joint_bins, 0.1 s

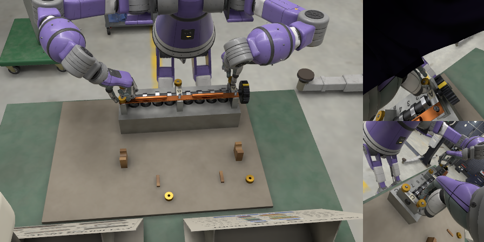R joints 141 65 -112 98 137 -83 -80, 425 -250 156, 0 0 -100, -31 95 0, 21, tips 15 29 125, 24 66 125, 6 64 125, -10 41 66. L joints 123 37 -89 105 132 -108 -109, 358 122 153, 0 0 -100, 100 -9 0, 22, tips 16 -32 124, 25 -71 125, 4 -65 125, -10 -43 56. Torso joints 429. Base. Camera 1261 -135 1001, -65 6 -76, 8 100 1

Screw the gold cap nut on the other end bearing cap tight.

127 128 128 128 128 128 128 15 129 131 127 128 126 127 128 127 128 128 128 127 132 128 127 125 133 128 131 84 127 135 128 128 126 128 128 124 128 128 129 131 129 128 128 128
